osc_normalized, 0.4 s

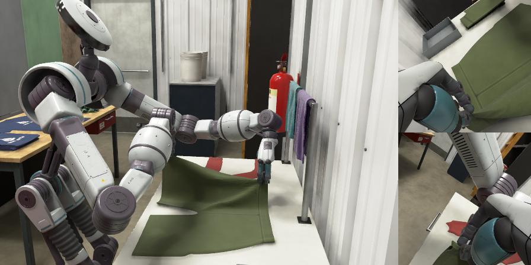R 396 97 998, 0 17 -99, 0 99 17, 0, tips 21 54 150, 30 69 154, 6 69 152. L 815 51 925, 0 6 -100, 0 100 6, 0, tips 23 -55 151, 34 -69 155, 6 -67 153. Base. Camera 729 -1372 1502, -13 96 -26, 99 13 0

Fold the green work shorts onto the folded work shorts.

[0.011, -0.388, 0.144, 0.075, 0.008, -0.001, 1.00, 0.000, 0.000, 0.000, 0.000, 0.000, 0.000, 0.000, 0.000, 0.000, 0.011, -0.229, 0.087, 0.053, 0.003, 0.000, 1.00, -0.001, -0.006, -0.004, 0.000, 0.000, 0.000, 0.000, 0.000, 0.000, 0.000, 0.000, 0.000]
